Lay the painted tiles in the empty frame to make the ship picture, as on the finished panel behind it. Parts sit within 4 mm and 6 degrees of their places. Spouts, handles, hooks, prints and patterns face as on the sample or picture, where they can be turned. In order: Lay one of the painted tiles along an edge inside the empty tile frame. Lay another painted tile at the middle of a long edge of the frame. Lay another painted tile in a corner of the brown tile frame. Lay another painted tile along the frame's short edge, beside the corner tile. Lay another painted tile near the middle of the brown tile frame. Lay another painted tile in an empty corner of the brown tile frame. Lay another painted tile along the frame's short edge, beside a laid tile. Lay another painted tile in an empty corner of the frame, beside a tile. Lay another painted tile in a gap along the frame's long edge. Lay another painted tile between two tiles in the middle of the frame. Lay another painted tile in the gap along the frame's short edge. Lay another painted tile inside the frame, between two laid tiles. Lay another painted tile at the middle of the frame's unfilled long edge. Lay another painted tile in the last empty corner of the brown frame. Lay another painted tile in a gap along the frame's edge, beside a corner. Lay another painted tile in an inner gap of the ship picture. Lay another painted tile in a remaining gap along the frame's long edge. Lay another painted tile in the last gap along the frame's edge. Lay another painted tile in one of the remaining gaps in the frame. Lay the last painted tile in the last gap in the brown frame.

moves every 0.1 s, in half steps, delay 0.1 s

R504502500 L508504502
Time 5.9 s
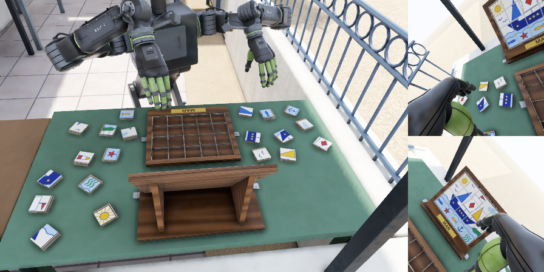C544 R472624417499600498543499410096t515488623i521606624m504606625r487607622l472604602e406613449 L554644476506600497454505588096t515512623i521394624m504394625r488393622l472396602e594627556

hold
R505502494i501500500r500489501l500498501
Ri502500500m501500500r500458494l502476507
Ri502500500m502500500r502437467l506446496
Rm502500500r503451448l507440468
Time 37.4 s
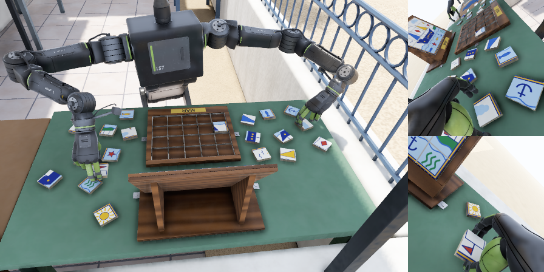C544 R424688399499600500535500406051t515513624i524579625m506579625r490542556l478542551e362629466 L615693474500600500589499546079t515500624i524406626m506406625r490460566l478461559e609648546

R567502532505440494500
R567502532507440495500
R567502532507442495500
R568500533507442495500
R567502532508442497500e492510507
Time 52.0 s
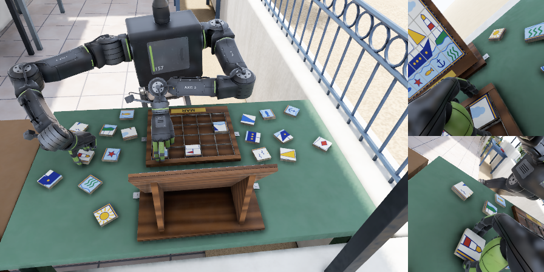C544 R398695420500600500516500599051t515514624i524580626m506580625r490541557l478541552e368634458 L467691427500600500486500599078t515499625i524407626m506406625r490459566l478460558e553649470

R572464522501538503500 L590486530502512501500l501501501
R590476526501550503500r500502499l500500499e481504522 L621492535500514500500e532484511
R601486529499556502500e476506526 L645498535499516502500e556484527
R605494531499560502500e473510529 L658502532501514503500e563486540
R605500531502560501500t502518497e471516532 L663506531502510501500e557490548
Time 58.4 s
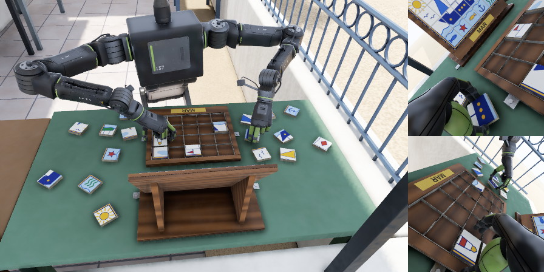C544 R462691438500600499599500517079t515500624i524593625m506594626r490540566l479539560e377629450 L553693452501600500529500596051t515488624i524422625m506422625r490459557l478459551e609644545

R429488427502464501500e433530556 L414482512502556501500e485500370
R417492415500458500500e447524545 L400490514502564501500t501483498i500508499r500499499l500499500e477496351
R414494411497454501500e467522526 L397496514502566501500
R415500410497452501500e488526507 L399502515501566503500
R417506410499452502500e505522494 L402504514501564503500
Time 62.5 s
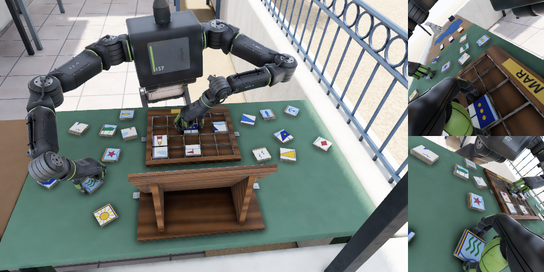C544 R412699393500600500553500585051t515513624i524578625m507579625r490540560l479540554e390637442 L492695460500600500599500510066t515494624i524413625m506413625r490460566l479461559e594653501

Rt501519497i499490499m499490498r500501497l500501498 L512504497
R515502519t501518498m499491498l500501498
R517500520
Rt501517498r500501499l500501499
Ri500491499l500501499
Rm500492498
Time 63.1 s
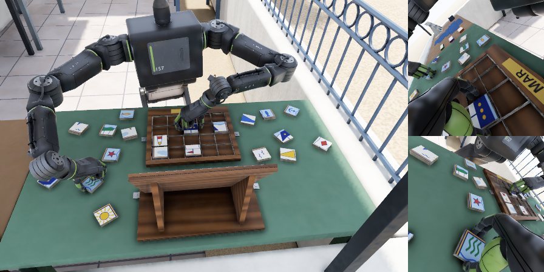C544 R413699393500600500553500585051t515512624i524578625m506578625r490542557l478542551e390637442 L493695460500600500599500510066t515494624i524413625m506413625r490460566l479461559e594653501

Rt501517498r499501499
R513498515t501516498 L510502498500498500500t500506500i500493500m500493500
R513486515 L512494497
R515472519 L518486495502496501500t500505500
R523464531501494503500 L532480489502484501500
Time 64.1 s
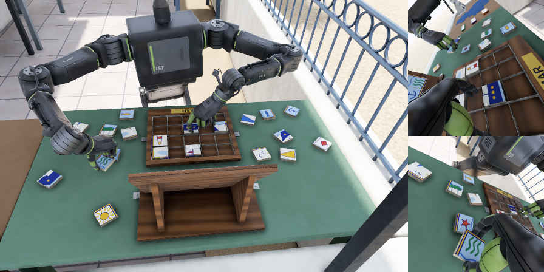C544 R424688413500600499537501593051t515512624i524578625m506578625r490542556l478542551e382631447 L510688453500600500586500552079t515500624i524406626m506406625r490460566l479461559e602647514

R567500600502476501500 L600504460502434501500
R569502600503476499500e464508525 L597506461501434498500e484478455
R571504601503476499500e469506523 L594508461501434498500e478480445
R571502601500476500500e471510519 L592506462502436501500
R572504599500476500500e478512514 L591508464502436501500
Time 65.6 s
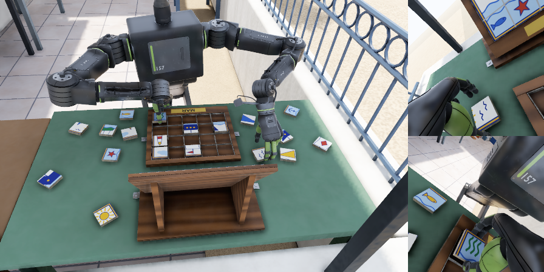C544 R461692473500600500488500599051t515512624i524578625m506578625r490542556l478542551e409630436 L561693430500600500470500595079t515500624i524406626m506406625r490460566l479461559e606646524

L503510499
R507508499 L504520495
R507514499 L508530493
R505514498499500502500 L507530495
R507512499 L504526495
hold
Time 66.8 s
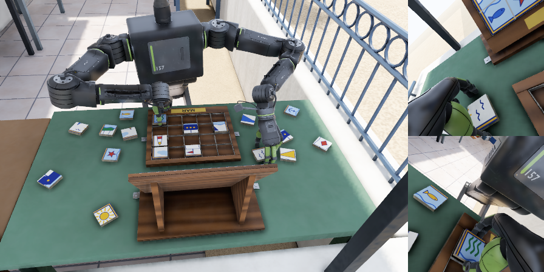C544 R461695472500600500489500599051t515512624i524578625m506578625r490542556l478542551e409632436 L562698430500600500470500595079t515500624i524406626m506406625r490460566l479461559e605648523

R504504495 L502508496
R504504495 L502508496
hold
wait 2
R508502502
R512502503
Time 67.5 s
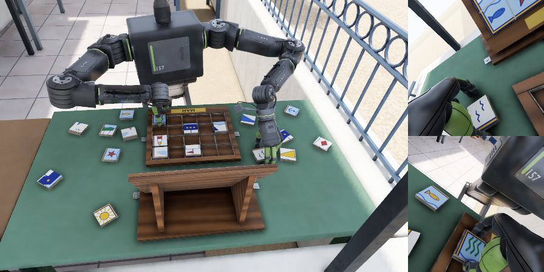C544 R460695472500600500489500599051t515512624i524578625m506578625r490542556l478542551e408632436 L562698429500600500470500595079t515500624i524406626m506406625r490460566l479461559e605648523

hold
hold
R506502501
hold
Rt501512499i499494499m500495499 Lt500495500i500505500m500506500
Rt500504500i500498500m500498500 Lt500489500i500511500m500512500
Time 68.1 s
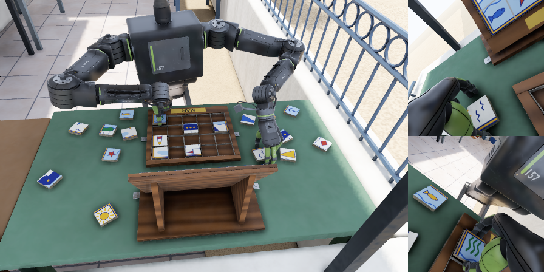C544 R461695472500600500489500599051t515512624i524578625m506578625r490542556l478542551e409632436 L562698429500600500470500595077t515499625i524407626m506408625r490460566l479461559e605648523

Rt500499500i500501500m500501500 L503506499t500489500i500511500m500512500
R506502501t500497500i500503500m500503500 Lt500489500i500511500m500506500
Rt500495500i500505500m500505500 Lt500504500i500505500m500505500
Rt500494500i500508500m500507500r500500503l501498502 Lt500501500i499500500m500501500
Rt500497500i500506500r500499504l500499503 Lt501492499i499502499m500504499r500499499l500500499
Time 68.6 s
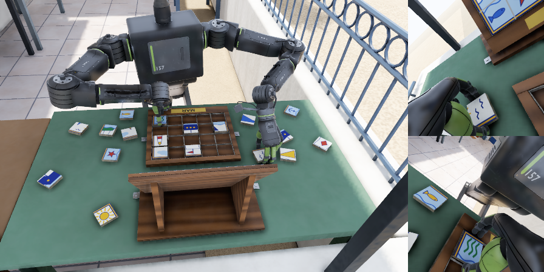C544 R461695472500600500489500599063t515506624i524584625m506584625r490542557l478541551e409632436 L562698429500600500470500595057t515492625i524420626m506420626r490460566l479461559e605648523

Rr500500505l501498506 Lt501482498i499507499m500507498r500500497l500500497
Rt500501500r500500504l500499504 Lt501479497i500509499m500510498l501500497
Rr500500503 Lt501482498i500509499m500510498r500500497
Rr500500502l500500502 Lt501480497i499512499m500512497r500500497l501499498
Rr500500502 Ll500499498
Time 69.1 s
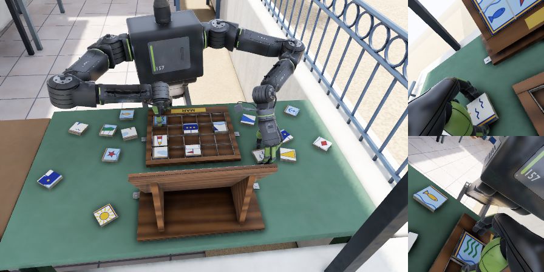C544 R461695472500600500489500599066t515506624i524587625m506587625r490542563l478540557e409632436 L562698429500600500470500595051t515487624i524421625m506421625r490460562l479460556e605648523

Rl501500502 Li499511499r500500497l500500498
Li500510499m500511498l500500498
Rr500499501 Lt501481498i500509499m500510498r500499497l500499498
R507502499t500494500i500506500m500506500 L503504499t500482498l500499498
R507494499i500507500m500507500r500499501 L503492499t500483498i499508499m500509498
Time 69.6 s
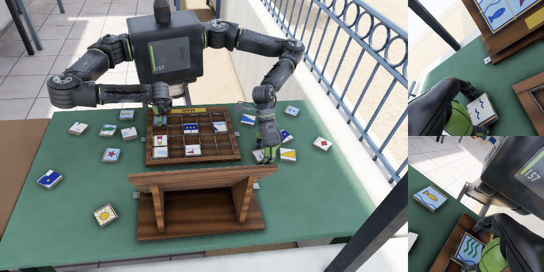C544 R461695472500600500489500599069t515505625i524589625m506589625r490541565l479539559e409632436 L562698429500600500470500595051t515488624i524422625m507422625r490459558l478459552e605648523

R504486495500500500500 L500480500499502502500t501484498r500499499l500499499
R494480481500512500500 L496470503499510502500t501485498i499507499
R481478462500526500500 L490468506502518501500m499508498r500499499
R463480440498544499500e325502575 L482472509502530501500r499499499
R451488423497556501500e318506591 L473484514501540503500
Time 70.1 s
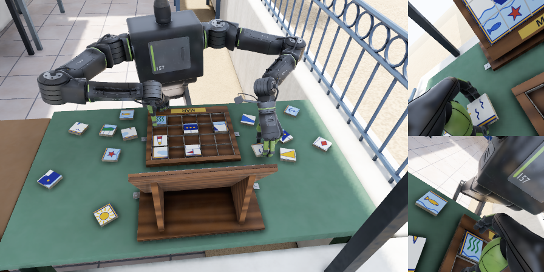C544 R455689465500600500509500600079t515500624i524594625m506594625r490541566l479540559e396629440 L559690431500600499483501599051t515488624i524422625m506422625r490458556l478458551e606646525

R449494413500564500500 L471494515501544503500t501484498r500499499
R454498407500566500500 L472500517501546503500t501483498m500509498
R458500404499566502500 L472502517501546503500i499508499e482486436
R461500401499566502500 L470506516504548502500
R466500401499568502500 L471506515504548502500
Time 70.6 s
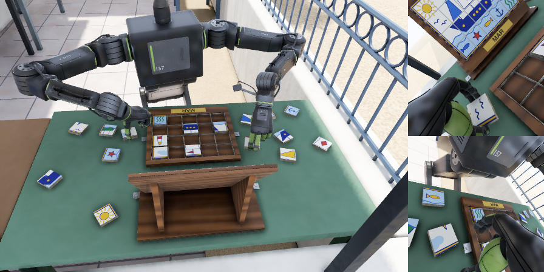C544 R441688440501600501564499576079t515500624i524594625m506594625r490541566l479540559e373631453 L550688435500600500524500597051t515488624i523422625m506422625r490457556l478458551e607644528

R469502400497568501500 L470506516501548503500
R474502398498568504500e448516552 L472506517501548503500
R480502399499566502500e464510538 L472506517501548503500
R486502397499566502500 L472504517502548501500
R489504399501568503500 L472506517502548501500
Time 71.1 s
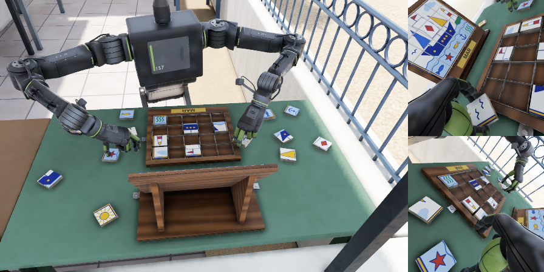C544 R433688413501600501597499523079t515500624i524594625m506594625r490541566l479540559e368631458 L541688440500600500562500578051t515488624i523422625m506422625r490457556l478458551e607645527

R495502400501568503500 L472504517501548503500
R499502397501570503500 L472506517501550503500
R505504398503570504500e505510494 L472504517500548500500
R510508398504570502500e517506484 L472508517500548500500
R515516401503570499500e524506478 L472510515499546502500
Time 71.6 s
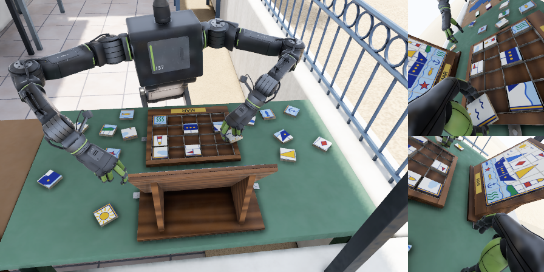C544 R431688385500600502592500461079t515500624i524594625m506594625r490541566l479540559e373629453 L532688444500600500590500544051t515488624i523422625m506422625r490457556l478458551e605648521

R518520404502570501500e531512473 L472514515501544503500
R522518417502562501500 L476512513501538503500
R523520434503550499500 L481514511502532501500
R522518460504534497500 L490514506502520501500e457492410
R520512483504522497500 L496510505501510503500e462484419
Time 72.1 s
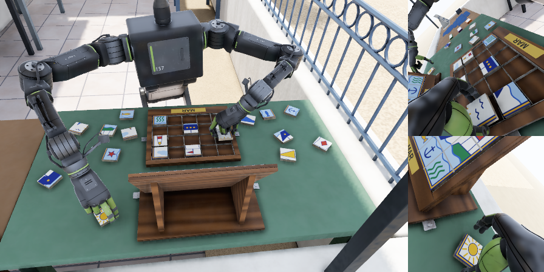C544 R432693363501600501565500424079t515500624i524594625m506594625r490541566l479540559e386626445 L525691448500600500599500514051t515488624i523422625m506422625r490457556l478458551e602650515

R516506499 L501506503499504502500e463486424
R514504507
R515500510
hold
hold
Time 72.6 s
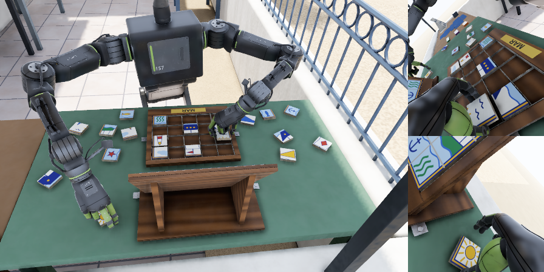C544 R433694362500600500564500423079t515500624i524594625m506594625r490541566l479540559e387626444 L525691448500600500599500513051t515488624i523422625m506422625r490457556l478458551e602650515

hold
R513498511
R514498511 L506504501
hold
R513500511
L505504498
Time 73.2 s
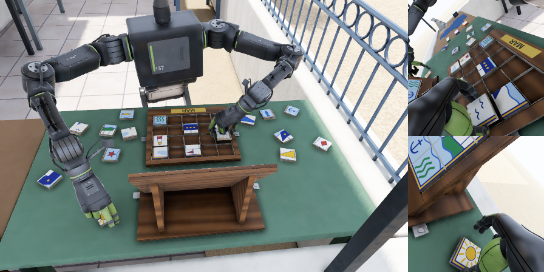C544 R433694362500600500564500423079t515500624i524594625m506594625r490541566l479540559e387626444 L525691448500600500599500513051t515488624i523422625m506422625r490457556l478458551e602650515

hold
R508502511506510496500
R503508512 L504508500
R500514513 L504512500502502501500
R500520513 L504516500
R503520512506510496500 L503516499
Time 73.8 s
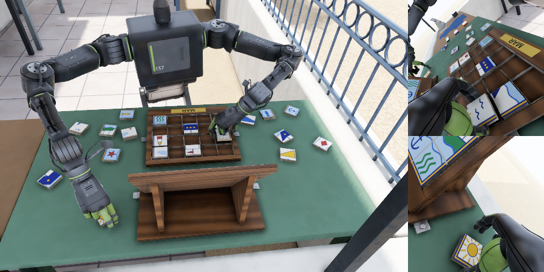C544 R431697363500600500563500423079t515500624i524594625m506594625r490541566l479540559e386627445 L525692448500600500599500512051t515488624i523422625m506422625r490457556l478458551e602651515

R508516511 L503514499
R513510511 L504510500
R513504511
hold
hold
hold
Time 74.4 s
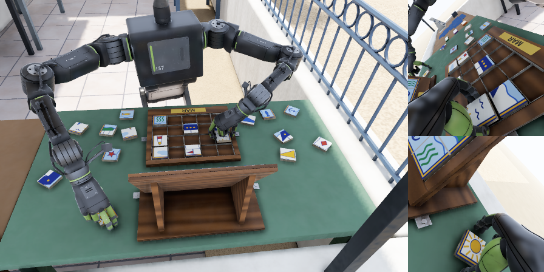C544 R431699363500600501563501422079t515500624i524594625m506594625r490541566l479540559e385628445 L525694448500600500599500512051t515488624i523422625m506422625r490457556l478458551e602651515

Rt500509500i500490500m500490500 Lt501490499i500505499m500505499
Rt500512500i500488500m500488500 Lt500498500i500501500m500501500
Rt500511500i500488500m500488500 Lt500502500i500498500m500498500
Rt500508500i500495500m500495500 Lt500503500i500496500m500496500
Rt500503500i500495500m500495500 Lt500506500i500492500m500492500r500501501l500501501
Rt501500500i500498500m500499500 Lt500504500r500501502l500500503
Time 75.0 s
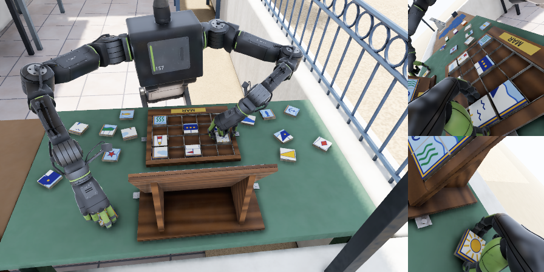C544 R431699363500600501563501422054t515512625i524580625m506580625r490541566l479540559e385628445 L525694448500600500599500512063t515493624i523415625m506415625r490458556l478459552e602651515

Rt501508499i499495499m500495499r500500499l500500499 Lr500500505l500501504
Rt501517498i499492499m500493498r500500497l500500497 Lr500501504l501503504
Rt501520497i499491499m500491498 Lr500502507l501502504
Rt501521497i499489499m500489498r500500497l501501497 Lt500499500r500501505l501501504
Ri499488499r500500497 Lr500500504l500500502
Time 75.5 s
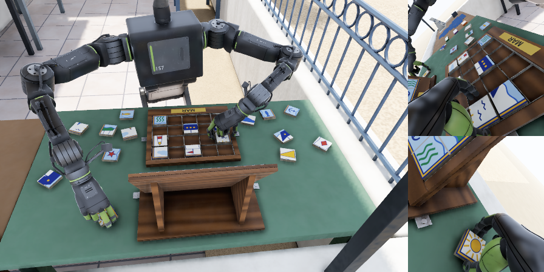C544 R431699363500600501563501422051t515513624i524579625m506579625r490540562l479540556e385628445 L525694448500600500599500512066t515494624i523413625m506413625r490460564l479461558e602651515

Rl501501498 Ll500500502
Rt501520497i499490499r500500497l500500498
Rt501519497m500491498l500500498
Rt501517498i499491499r500501497l500500498
R511500510m499492498l500501498
